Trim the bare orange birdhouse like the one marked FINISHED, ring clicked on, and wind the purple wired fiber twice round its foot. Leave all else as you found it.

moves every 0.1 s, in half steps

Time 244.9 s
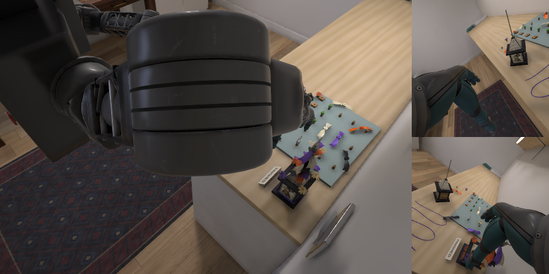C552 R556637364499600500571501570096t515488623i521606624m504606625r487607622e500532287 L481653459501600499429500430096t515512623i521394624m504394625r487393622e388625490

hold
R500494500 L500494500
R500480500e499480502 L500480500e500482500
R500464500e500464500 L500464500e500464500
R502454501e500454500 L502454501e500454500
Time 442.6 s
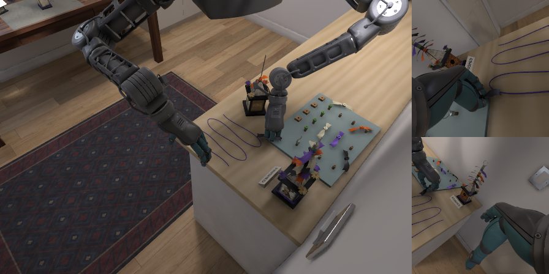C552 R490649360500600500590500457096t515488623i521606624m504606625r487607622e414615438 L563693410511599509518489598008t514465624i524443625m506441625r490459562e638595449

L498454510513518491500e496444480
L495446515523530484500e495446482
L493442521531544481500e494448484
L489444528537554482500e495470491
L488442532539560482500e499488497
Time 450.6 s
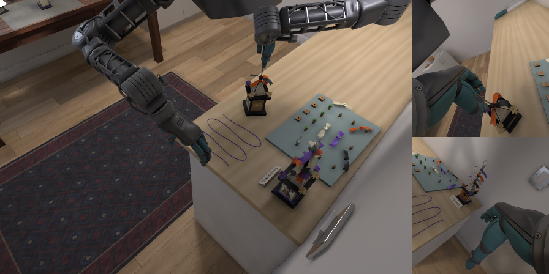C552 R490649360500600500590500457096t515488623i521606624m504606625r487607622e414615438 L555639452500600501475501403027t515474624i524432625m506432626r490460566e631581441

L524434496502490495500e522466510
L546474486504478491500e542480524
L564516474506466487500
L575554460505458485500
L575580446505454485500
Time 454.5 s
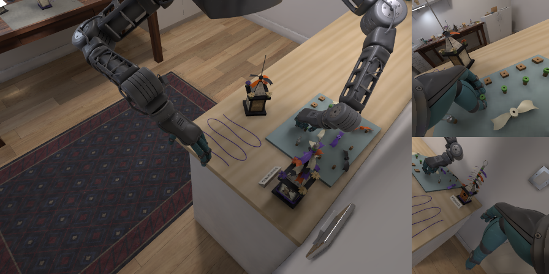C552 R490649360500600500590500457096t515488623i521606624m504606625r487607622e414614438 L602693419517597517571500430014t515468624i524439625m506439626r490460566e643602457

Lt500496500i500505500m500506500
Lt500496500i499505500m500506500
Lt500496500i499505500m500506500
Lt500501500i499501500m500503500
Lt500498499i500501499m500500499
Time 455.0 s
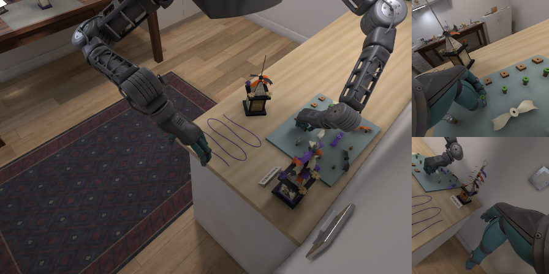C552 R490649360500600500590500457096t515488623i521606624m504606625r487607622e414614438 L602693419517597517571500430007t515467625i524443626m506445626r490460566e643602457

Lr500500499
Lt500496499i500503499m500501499
Lr500500498
hold
hold
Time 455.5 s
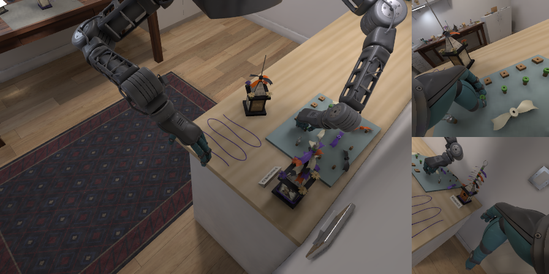C552 R490649360500600500590500457096t515488623i521606624m504606625r487607622e414614438 L602693419517597517571500430007t515466624i524443626m506445626r490460564e643602457

L500496500
L500490500
L497476501
L491460505500498500500e518474504
L477440512500494500500e525464507
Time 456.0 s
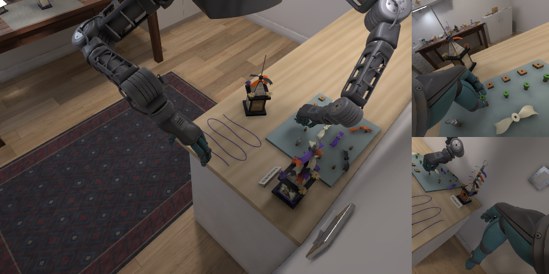C552 R490649360500600500590500457096t515488623i521606624m504606625r487607622e414615438 L601687420517597517572500431007t515466624i524443626m506445626r490460564e645600457

L462422520501492498500e526462510
L446410528501488498500e527460512
L431404530500486500500e523460508
L426402532500486500500e517462506
L425400534500486500500e511462501
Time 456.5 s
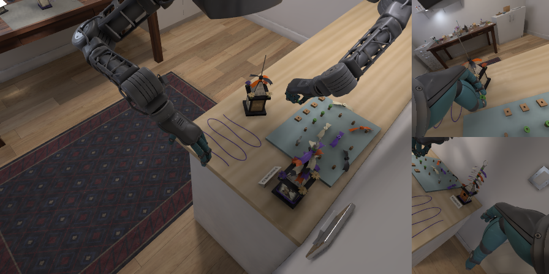C552 R490649360500600500590500457096t515488623i521606624m504606625r487607622e414615438 L584662427516597519579499439007t515466624i524443626m506445626r490460564e652589459

L423398533502484501500e506462496
L424398531502484501500e500464491
L426400532501484503500e496464489
L426406537499484502500e494460489
L428420546500484500500
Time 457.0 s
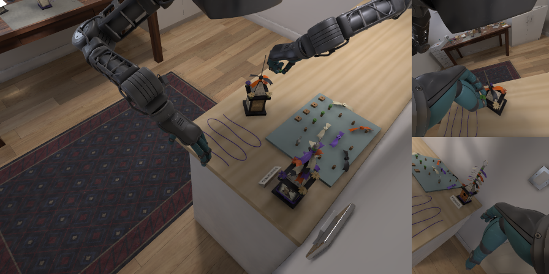C552 R490649360500600500590500457096t515488623i521606624m504606625r487607622e414615438 L564635437512597521587499451007t515466624i524443626m506445626r490460564e652578457

L432440557500486500500
L446466557500488500500
L462488549500492500500
L480502530502496501500e499494497
Re501506498 L491506516e500498500
